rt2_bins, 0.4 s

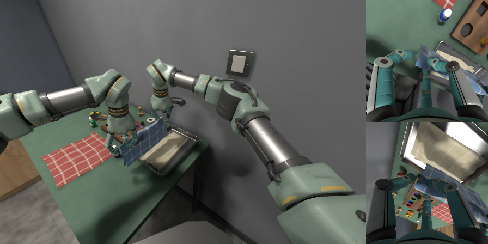R 671 -118 156, 20 -1 -98, -55 83 -12, 19, tips 0 -35 146, 7 2 145, -9 4 146. L 558 51 153, 11 9 -99, 99 7 11, 23, tips 0 8 146, 35 -21 146, -7 -6 146. Base. Head -19 35. Camera 111 -29 535, 78 -26 -57, -32 -95 0

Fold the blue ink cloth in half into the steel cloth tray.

0 157 98 127 127 118 128 247 128 128 128 128 128 128 128 128 128 157 97 127 130 123 128 240 128 128 128 128 128 128 128 128 128 128 128 128 128 128
